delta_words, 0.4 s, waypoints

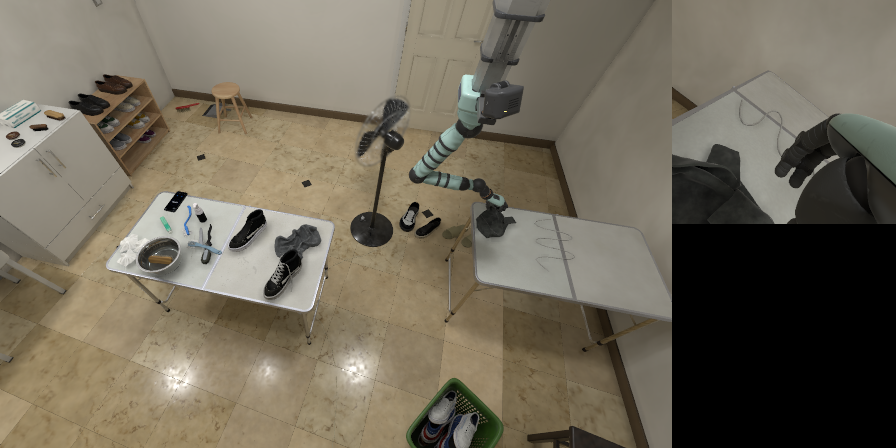R 941 1403 1170, 23 97 -5, 95 -23 -19, 53, tips 15 13 124, 24 81 125, 5 80 125, -11 40 66, -27 37 59. Base. Camera 1563, 1 80 60, 100 -1 0

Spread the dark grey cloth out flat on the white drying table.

R right 29 down 78 away 4 tipnear 7 cw 10 tipright 23 close 1t500500499i500500500r500500500l500500499 B500500500
